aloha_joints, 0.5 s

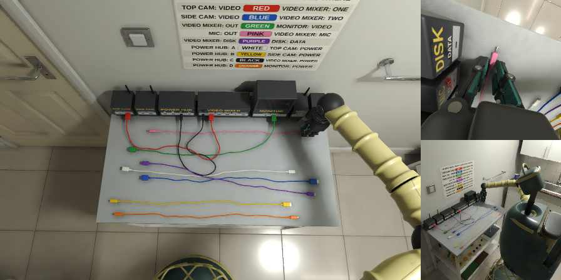R joints 106 62 58 87 -82 -73 114, 778 -536 33, 0 -1 -100, -100 5 0, 20. Torso joints 611. Base. Camera 371 -115 1119, 33 -1 -94, -4 -100 0
[1.856, 1.086, 1.016, 1.516, -1.424, -1.282, 1.993, 0.18, 0.611, 0.000, 0.000, 0.000]

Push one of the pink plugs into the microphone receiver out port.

[1.828, 1.087, 1.027, 1.514, -1.438, -1.260, 1.998, 0.00, 0.610, 0.000, 0.000, 0.000]
